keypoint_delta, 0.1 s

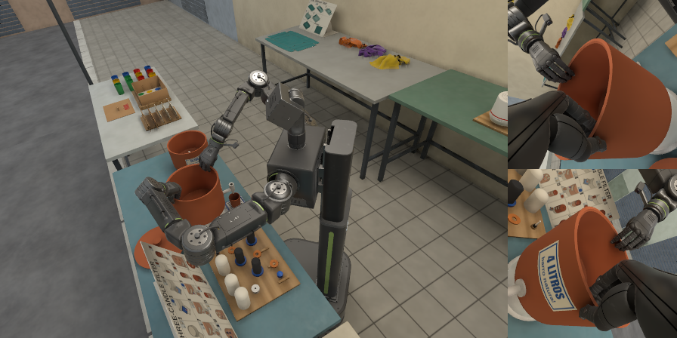R -297 872 1009, -27 95 18, -55 0 -84, 2, tips 13 31 104, 18 46 105, 4 46 106, -11 47 103, -22 45 92. L -420 871 830, -25 95 19, -59 1 -81, 2, tips 13 -30 105, 21 -44 106, 3 -44 106, -10 -46 102, -22 -38 90. Base. Camera 1858, -7 66 75, 99 11 0

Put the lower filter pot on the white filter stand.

R502499499503500504498500497t500499500i500501500m500502500r501502500l500502500 L501499499503501502498501495t500500499i497498500m500498500r500498500l500498500 B500500500
